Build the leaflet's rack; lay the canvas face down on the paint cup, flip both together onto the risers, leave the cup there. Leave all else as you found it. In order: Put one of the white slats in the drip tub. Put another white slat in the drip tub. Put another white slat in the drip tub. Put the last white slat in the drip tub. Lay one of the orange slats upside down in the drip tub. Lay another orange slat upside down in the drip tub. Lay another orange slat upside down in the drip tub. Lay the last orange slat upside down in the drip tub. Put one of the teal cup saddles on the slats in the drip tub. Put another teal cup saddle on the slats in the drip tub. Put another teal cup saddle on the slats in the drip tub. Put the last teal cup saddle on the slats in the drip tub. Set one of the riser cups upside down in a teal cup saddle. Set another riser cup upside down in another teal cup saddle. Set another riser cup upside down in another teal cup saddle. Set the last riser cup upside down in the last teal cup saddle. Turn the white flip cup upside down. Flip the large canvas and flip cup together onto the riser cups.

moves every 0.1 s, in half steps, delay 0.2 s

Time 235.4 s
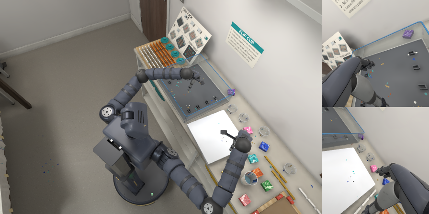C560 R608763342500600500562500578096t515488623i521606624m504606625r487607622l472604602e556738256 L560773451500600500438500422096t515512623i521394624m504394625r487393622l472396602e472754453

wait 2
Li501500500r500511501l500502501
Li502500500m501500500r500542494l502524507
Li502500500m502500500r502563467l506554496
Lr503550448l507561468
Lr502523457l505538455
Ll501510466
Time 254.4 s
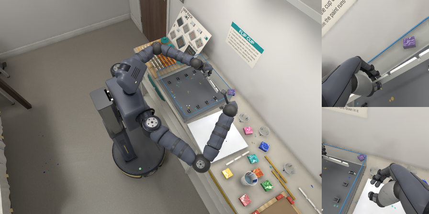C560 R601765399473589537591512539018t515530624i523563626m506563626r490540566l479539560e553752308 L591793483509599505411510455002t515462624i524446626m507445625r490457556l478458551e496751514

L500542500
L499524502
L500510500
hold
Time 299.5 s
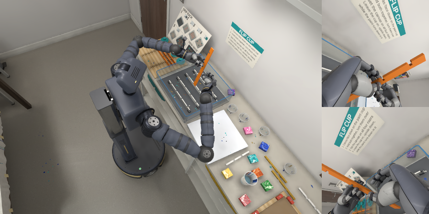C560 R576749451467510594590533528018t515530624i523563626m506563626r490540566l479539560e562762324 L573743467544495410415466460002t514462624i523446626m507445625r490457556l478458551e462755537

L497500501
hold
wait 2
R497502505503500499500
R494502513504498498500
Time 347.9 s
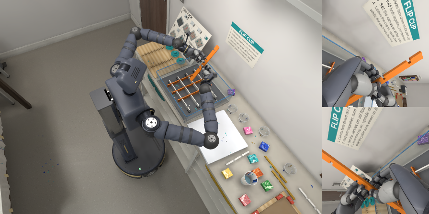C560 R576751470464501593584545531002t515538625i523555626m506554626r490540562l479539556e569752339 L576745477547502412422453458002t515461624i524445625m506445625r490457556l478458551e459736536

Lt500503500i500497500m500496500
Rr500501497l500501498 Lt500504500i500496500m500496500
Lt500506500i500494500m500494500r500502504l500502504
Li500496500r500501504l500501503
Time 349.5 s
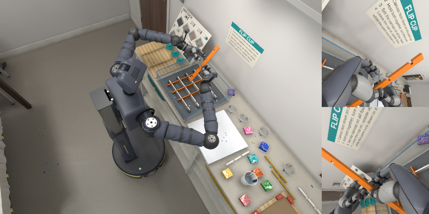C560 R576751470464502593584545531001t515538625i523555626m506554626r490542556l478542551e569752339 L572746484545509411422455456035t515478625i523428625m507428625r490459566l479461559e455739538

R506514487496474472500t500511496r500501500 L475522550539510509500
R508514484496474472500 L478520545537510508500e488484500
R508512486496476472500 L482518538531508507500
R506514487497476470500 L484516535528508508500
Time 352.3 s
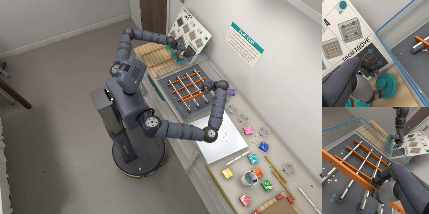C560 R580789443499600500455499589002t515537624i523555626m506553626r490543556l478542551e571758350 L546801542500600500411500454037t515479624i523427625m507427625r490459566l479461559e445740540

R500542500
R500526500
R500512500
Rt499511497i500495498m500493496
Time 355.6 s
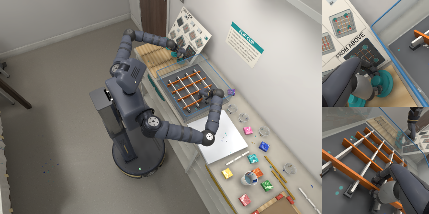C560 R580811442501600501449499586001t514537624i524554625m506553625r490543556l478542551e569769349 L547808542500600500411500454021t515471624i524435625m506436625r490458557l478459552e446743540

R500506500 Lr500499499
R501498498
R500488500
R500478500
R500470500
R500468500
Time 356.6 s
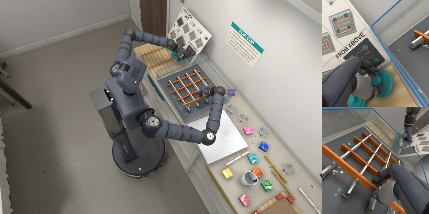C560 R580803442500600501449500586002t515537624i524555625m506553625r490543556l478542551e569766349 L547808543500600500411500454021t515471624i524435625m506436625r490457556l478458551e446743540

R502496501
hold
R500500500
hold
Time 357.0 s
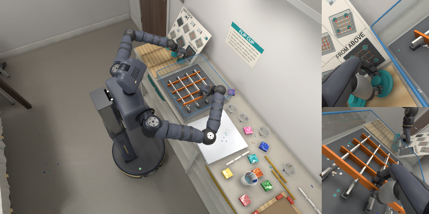C560 R580801442500600501450500586002t515537624i524554625m506553625r490543556l478542551e570765349 L547808543500600500411500454021t515471624i524435625m506436625r490457556l478458551e446743540

hold
hold
R500502500
hold
hold
R501500503
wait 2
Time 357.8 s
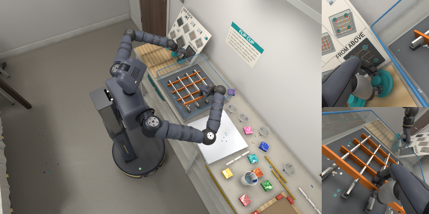C560 R580801442500600501450500586002t515537624i524554625m506553625r490543556l478542551e570765349 L547808543500600500411500454021t515471624i524435625m506436625r490457556l478458551e446743540

R500506500501498498500
R500512500502496497500
R501516498
R503518499501498498500e499502497
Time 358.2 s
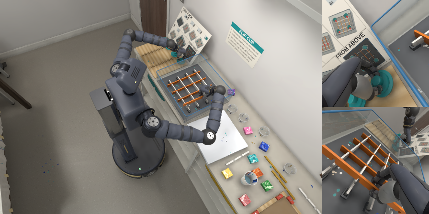C560 R580802442501600501449500586002t515537624i524554625m506553625r490543556l478542551e570765349 L547808543500600500411500454021t515471624i524435625m506436625r490457556l478458551e446743540

R502516501501498498500e501496498
R500510500
R500506500
R500508500
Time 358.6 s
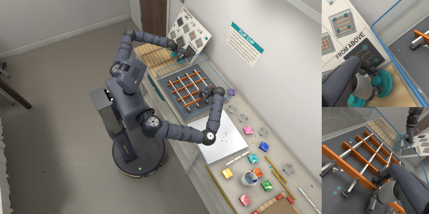C560 R580806442502600502447500585002t515537624i524554625m506553625r490543556l478542551e569766349 L547808543500600500411500454021t515471624i524435625m506436625r490457556l478458551e446743540

R500512500
R500518500
R502524501
R500526500
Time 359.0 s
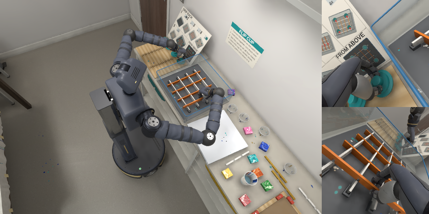C560 R580808442503600502447500585002t515537624i524554625m506553625r490543556l478542551e569767349 L547808543500600500411500454021t515471624i524435625m506436625r490457556l478458551e446743540

R500522500
R500516500
R502508501
hold
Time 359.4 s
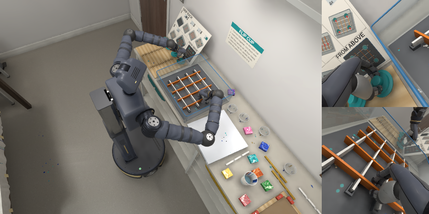C560 R580813442502600502447499585002t515537624i524554625m506553625r490543556l478542551e569769348 L547808543500600500411500454021t515471624i524435625m506436625r490457556l478458551e446743540

R500500500
hold
Rt502509498i499496499m500495498 L500502500t502488496i499508498m500505498
Rt501503499i500499499m500498499 L500498500t502487496m500506498
R500498500t500499500i500501500m500501500 L500488500
Rt500498500i500502500m500502500 L497466498498500499500
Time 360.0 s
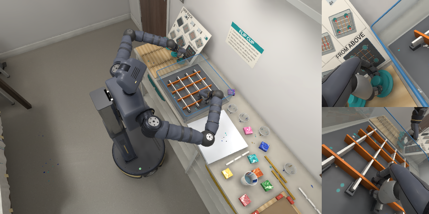C560 R580814442502600502447500585002t515537625i524554625m506553625r490543556l478542551e569770348 L547808543500600500411500454021t515471624i524435625m506436625r490457556l478458551e446743540

R500496500t500497500i500503500m500503500 L494442494496500500500e487476499
Rt500496500i500504500m500504500 L491416492492500502500e488468497
R498496499t500495500i500507500m500508500r500499502l500499504 L490400489489500503500e486466496
R498494499t500497500r500498506l500499503 L491398483486500501500e489468496
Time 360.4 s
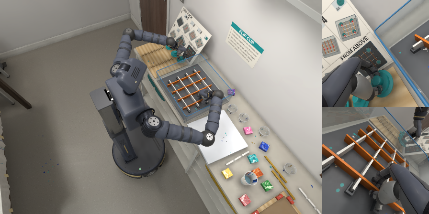C560 R580813442502600502447500585006t515534625i524557625m507555626r490543556l478542551e569769348 L546801542500600498411499454020t515471624i524435625m507436625r490457556l478458551e445741540

R500484500r500498506l501498505 L494406471483500501500e499470495
R500466500r500499502l500500503 L502428450479500504500e511474493
R498450499r500500502l500500503 L516450428474502505500
R498438496504504500500r500500504l500500503 L525468408469502505500
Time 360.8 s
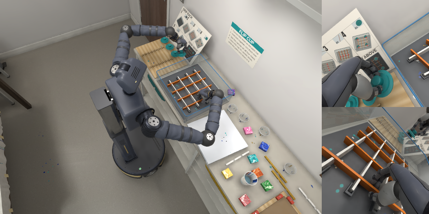C560 R580811442502600502447500585018t515530625i524563625m507563626r490541561l478540554e569769348 L544780538499599487411493454020t515471624i524435625m507436625r490457556l478458551e442734539

R494434494508510502500l500500502 L529482398467500504500
R487442490516516505500l500500501 L528488400469500505500e539490489
R480456486522524506500l500499501 L526488411472500504500
R475468483526530507500l501499501 L518492436480500502500
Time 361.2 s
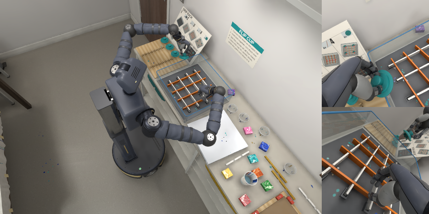C560 R579798442502600505450497587018t515530625i524563625m507563626r490540565l478540558e569764346 L549771518496594466411481458020t515471624i524435625m507436625r490457556l478458551e450731537

R475472483528532508500 L510496460487500502500
R474474482530532509500 L504498481
R474476482530532509500
R474476482530532509500
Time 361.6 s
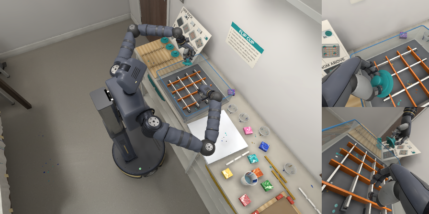C560 R574790439500597524470478593018t515530625i524563625m507563626r490540566l479539559e565765332 L553769502493587452412472462020t515471624i524435625m507436625r490457556l478458551e456730536

R474476485530532509500
R476478486528530508500
R478480487525526506500
R483486490519518504500
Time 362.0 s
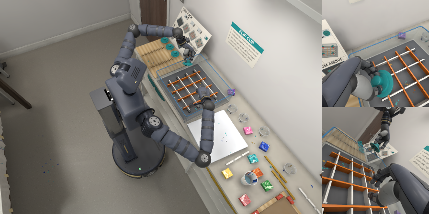C560 R569784436503589545495455589018t515530625i524563625m507563626r490540566l479539559e557765316 L553769502493587451412472462020t515471624i524435625m507436625r490457556l478458551e456730536

R490492494511512504500e486492480
R495496497505506503500
hold
hold
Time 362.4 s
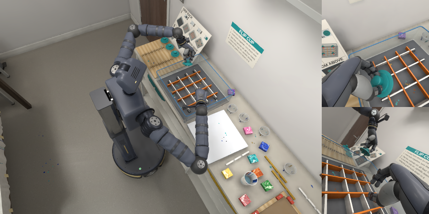C560 R565781434508582556510443582018t515530625i524563625m507563626r490540566l479539559e552763308 L553769502493587451412472462020t515471624i524435625m507436625r490457556l478458551e456730536

hold
hold
L498498499
hold
L498498499
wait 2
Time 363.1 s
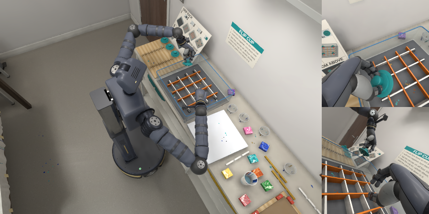C560 R565780434508582557511443581018t515530625i524563625m507563626r490540566l479539559e552763308 L553769502493587451412472462020t515471624i524435625m507436625r490457556l478458551e456730536

L506504501503496499500
L512508503509490501500
L523516504515484502500
R500500500 L536522506521478503500
L544526508527472502500
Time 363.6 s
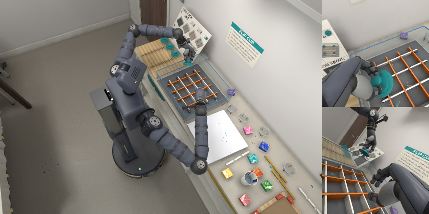C560 R565780434508582557511443581018t515530625i524563625m507563626r490540566l479539559e552763308 L554770502495588454413473458020t515471624i524435625m507436625r490457556l478458551e457729535

L548528510529468501500e556470466
L548530510530468504500e564470457
L549530508530468504500
L547532507528470503500
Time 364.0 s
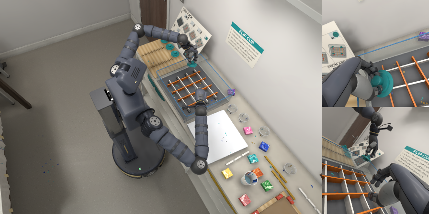C560 R565780434508582557511443581018t515530625i524563625m507563626r490540566l479539559e552763308 L564776505501596470425481437020t515471624i524435625m507436625r490457556l478458551e467724529

L543536507527472502500
L531546507522478502500
L520554505515486502500i498509497
L511560502
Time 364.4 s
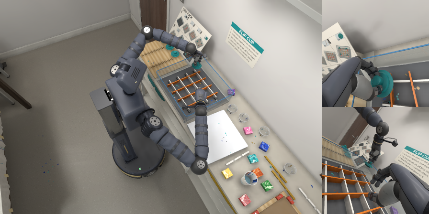C560 R565780434508582557511443581018t515530625i524563625m507563626r490540566l479539559e552763308 L574784507502600492442494419020t515471624i524435625m507436625r490457556l478458551e483722519

L503560499e516522496
L499552502
L500540500
L498530499
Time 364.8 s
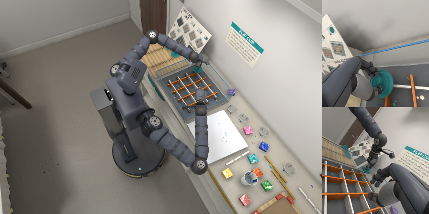C560 R565780434508582557511443581018t515530625i524563625m507563626r490540566l479539559e552763308 L577797508501600499447499415020t515471624i523435625m507436625r490457556l478458551e489727515

L498522499
L500514500500498500500
L500508500
hold
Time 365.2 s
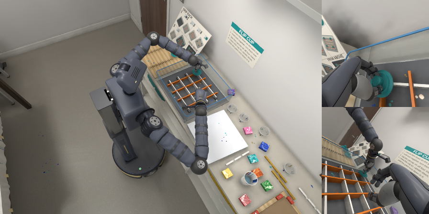C560 R565781434508582557511443581018t515530625i524563625m507563626r490540566l479539559e552763308 L577804508501600498447499415020t515471624i523435625m507436625r490457556l478458551e490731516

hold
Lt501490498i499506499m500504499
L500498500t500497500i500502500m500501500
L500496500t500501500i500499500m500499500
L500496500t500502500i500498500m500498500
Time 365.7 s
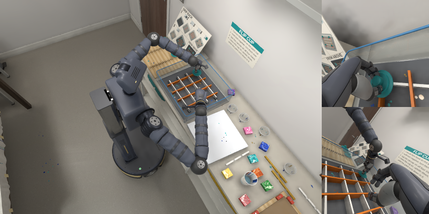C560 R565780434508582557511443581018t515530625i524563625m507563626r490540566l479539559e552763308 L577805508501600499448499415020t515471624i523435625m507436625r490457556l478458551e491731515

L499492502t500503500i500497500m500497500
L497484501t500504500i500496500m500496500
L489468498500504500500t500505500i500495500m500494500r500500503l501502502
L479452499500508500500i500496500m500495500r500501504l501503503
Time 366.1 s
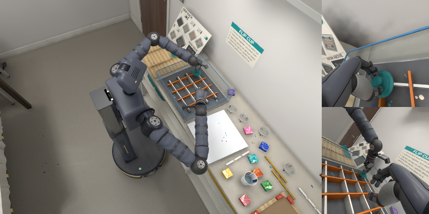C560 R565780434508582557511443581018t515530625i524563625m507563626r490540566l479539559e552763308 L577804508501600499447499415025t515474624i523433625m507434625r490457556l478458551e491731516

L463436499500514500500r500502507l500502505e454456522
L451424501500518500500m500498500r500501504e439450528
L442426514500522500500i500499500r499499503l500500503e427460536
L439440531502524501500r500500502
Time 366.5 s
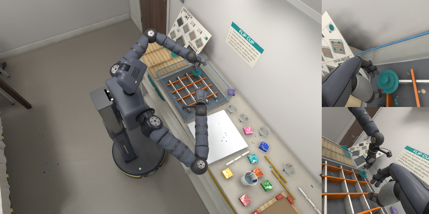C560 R565781434508582557511443581018t515530625i524563625m507563626r490540566l479539559e552763308 L572794508501600499442500418035t515479624i523428625m507428625r490459560l479461554e484725519

L439462559502526501500r500500502l501500502
L442480584499526502500
L445492600499524502500r500501501l500500502e405522546
L445498607500524500500r500501501e410526537
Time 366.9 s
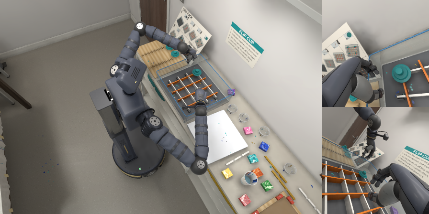C560 R565780434508582557511442581018t515530625i524563625m507563626r490540566l479539559e552763308 L559781515501600500429501430037t515479624i523427625m507427625r490459564l479461558e466719528

L445502607502524501500r500501501l500500501e414532530
L446506605502522501500e427538524
L452520599502518501500e440538518
L459538592500514500500e455536513
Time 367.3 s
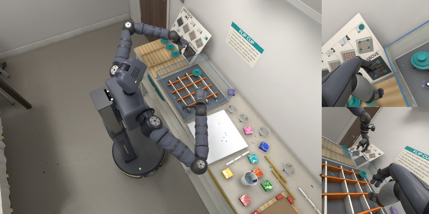C560 R565781434508582557511443581018t515530625i524563625m507563626r490540566l479539559e552763308 L547780538500600499417500445037t515479624i523427625m507427625r490460565l478461560e446725536

L467554578500508500500e469532509
L473564561502504501500
L483560539
L492552521
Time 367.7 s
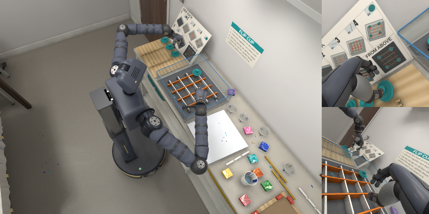C560 R565780434508582557511443581018t515530625i524563625m507563626r490540566l479539559e552763308 L537788558500600499411500454037t515479624i523427625m507427625r490460566l479461560e436733540

L497536510
L499522502
hold
hold
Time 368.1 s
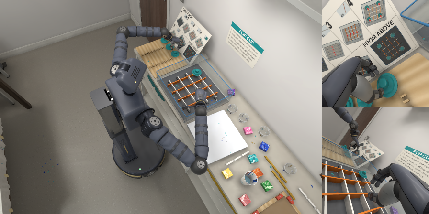C560 R565780434508582557511443581018t515530625i524563625m507563626r490540566l479539559e552763308 L535799564500600500411500454037t515479624i523427625m507427625r490460566l479461560e435738541

hold
L500500500
hold
L500506500
L502510501
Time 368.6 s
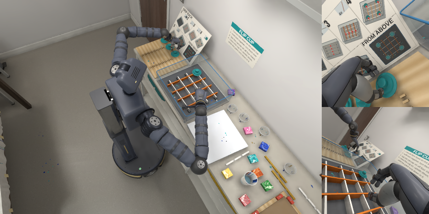C560 R565780434508582557511443581018t515530625i524563625m507563626r490540566l479539559e552763308 L535800564500600500411500454037t515479624i523427625m507427625r490460566l479461560e435739541

L503518499
L503524499
L501526498
L500522500t500495500i500504500m500504500
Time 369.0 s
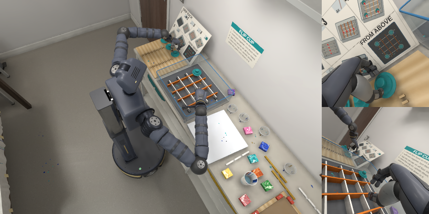C560 R565780434508582557511443581018t515530625i524563625m507563626r490540566l479539559e552763308 L535803564500600500411500454037t515479624i523427625m507427625r490460566l479461560e435739541

L500514500i500505500m500505500
L500508500t500495500i500505500
L500504500t500495500i500505500m500505500
Li500505500m500505500
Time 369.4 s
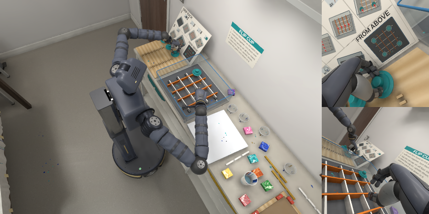C560 R565780434508582557511443581018t515530625i524563625m507563626r490540566l479539559e552763308 L535808564500600500411500454029t515475624i523431625m507431625r490460566l479461560e436741541

Lt500495500i500505500m500505500
Lt500499500i500501500m499500500
Lt501494498i500503499m499502499l500500499
Lt501488496i499505498m500504498r500500497l501500497
Lt502485496i499508498m500506498
Lt501486496i499508498m500506498r500500497l501499497
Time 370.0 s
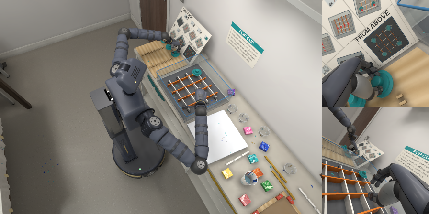C560 R565780434508582557511443581018t515530625i524563625m507563626r490540566l479539559e552763308 L535808564500600500411500454023t515472625i524435626m506435625r490460566l479461559e436741541

Lr500500497l501499497
L500494500
L499486497r500500497l500500498
L502468489498500499500e497484498
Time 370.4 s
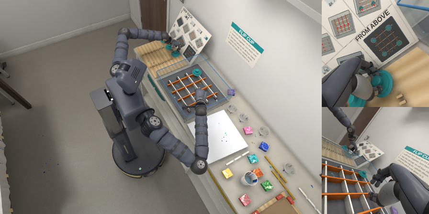C560 R565780434508582557511443581018t515530625i524563625m507563626r490540566l479539559e552763308 L535808564500600500411500454020t515471624i524435626m506436625r490460562l479460556e436741541

L505448480496500500500r500499497l500500498
L508426467493500500500
L508412456490500501500
L510406448487500502500r499499498l500499499
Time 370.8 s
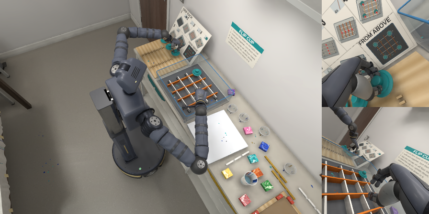C560 R565780434508582557511443581018t515530625i524563625m507563626r490540566l479539559e552763308 L536801562500600498411500454020t515470624i524435626m506436625r491460559l479460553e436738541

L512408442486500503500e511460490
L515422432485500502500
L521440422482500503500i498508498r500498499l500499499
L529462410476502504500
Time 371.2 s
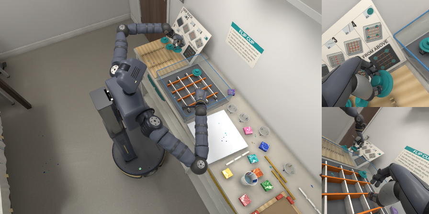C560 R565781434508582557511443581018t515530625i524563625m507563626r490540566l479539559e552763308 L538781550499599490411495454020t515470624i524435626m506436625r490459557l479459552e436732539

L533478399475502503500e538480490
L536486393473500502500e539480489
L534486392472500504500e544486489
L532490400474500505500e544492489
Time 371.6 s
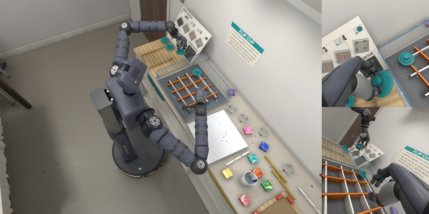C560 R565780434508582557511443581018t515530625i524563625m507563626r490540566l479539559e552763308 L544772530497596474411485457020t515470624i523435626m506436625r490457556l478458551e443726537

L528492412477500503500e539494489
L520494435483500501500e527494490
L512496461488500500500
L505496484
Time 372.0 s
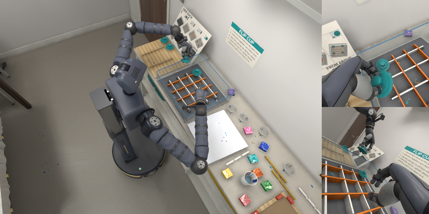C560 R565781434508582557511443581018t515530625i524563625m507563626r490540566l479539559e552763308 L551769507494589456412475460020t515470624i523435626m506436625r490457556l478458551e452724535

hold
L500500500
hold
L498500499
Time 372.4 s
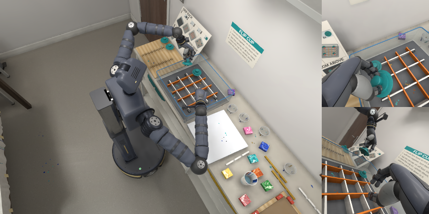C560 R565780434508582557511443581018t515530625i524563625m507563626r490540566l479539559e552763308 L553768502494587451412473462020t515470624i523435626m506436625r490457556l478458551e455723534

L493502496503504499500
L486506492507510497500
L475512483511518493500
L463518473515524490500
L455522466518528490500
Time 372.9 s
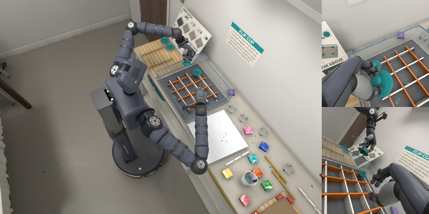C560 R565780434508582557511443581018t515530625i524563625m507563626r490540566l479539559e552763308 L551769501493588454410474464020t515470624i523435626m506436625r490457556l478458551e454724534

L452524464521532489500
L451526461522534487500
L449526460522534487500e468504506
L448526462521534489500e469502505
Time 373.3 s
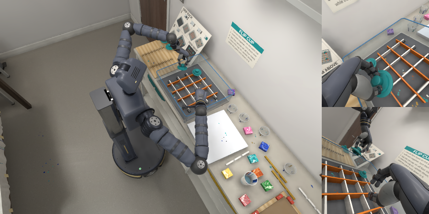C560 R565780434508582557511443581018t515530625i524563625m507563626r490540566l479539559e552763308 L542774494492594468403486482020t515470624i523435626m506436625r490457556l478458551e447726536

L448526462521534489500e474508505
L452530464521532489500e478512505
L458536470518528490500e481512505
L469546477513520494500
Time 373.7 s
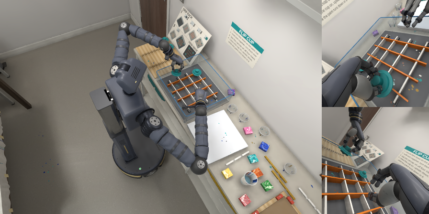C560 R565780434508582557511443581018t515530625i524563625m507563626r490540566l479539559e552763308 L531780486495599486400496506020t515470624i523435626m506436625r490457556l478458551e440727538

L480552483508514495500t501487497i499509497
L491558492
L497558498500502500500
L499548502
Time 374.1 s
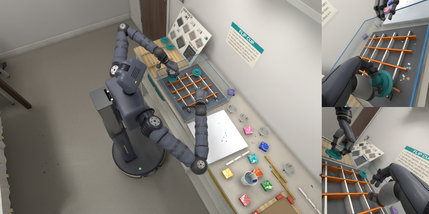C560 R565780434508582557511443581018t515530625i524563625m507563626r490540566l479539559e552763308 L524790481500600497403501522020t514471624i523435626m506436625r490457556l478458551e438731539

L500538500
L500530500
L500520500e508500498
L500512500e505498499
